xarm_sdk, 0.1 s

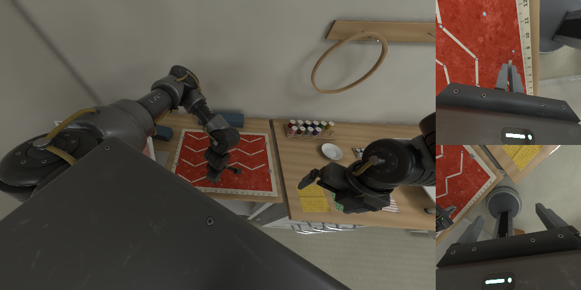R 354 -156 1108, 0 0 -100, 0 -100 0, 110. L 327 176 857, 0 1 -100, -100 -5 0, 6. Base. Head 32 56. Camera 110 36 1520, 47 30 -83, 53 -85 0
right.set_servo_cartesian([354.4, -155.9, 1108.0, -179.8, -0.1, 0.0])
right.set_gripper_position(850)
left.set_servo_cartesian([327.4, 176.2, 856.5, -179.8, 0.5, -87.3])
left.set_gripper_position(48)
base.move(0.0, 0.0, 0.0)
head.move(32.0, 56.0)

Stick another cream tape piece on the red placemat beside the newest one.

right.set_servo_cartesian([354.4, -154.8, 1108.0, -179.9, -0.1, 0.0])
left.set_servo_cartesian([323.1, 171.6, 848.0, -179.7, 0.4, -88.4])
left.set_gripper_position(43)
